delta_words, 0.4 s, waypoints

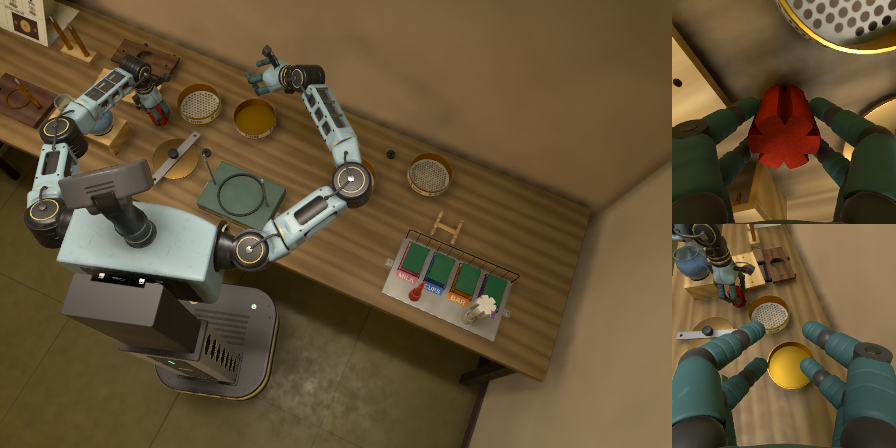R -174 1169 923, -65 58 49, 60 0 80, 30, tips 18 -23 131, 19 23 131, -19 23 131, -19 -23 131. L -542 1449 981, 0 100 0, 71 0 -71, 39, tips 19 28 131, 19 -28 131, -19 -28 131, -19 28 131. Base. Camera 2283, 4 93 38, 100 -4 0

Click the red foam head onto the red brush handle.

R right 0 tipaway 0 open 1t500500500i500501500m500500500r500499500 L up 1 close 22t500469486i500545476m500545475r500455476 B500500500
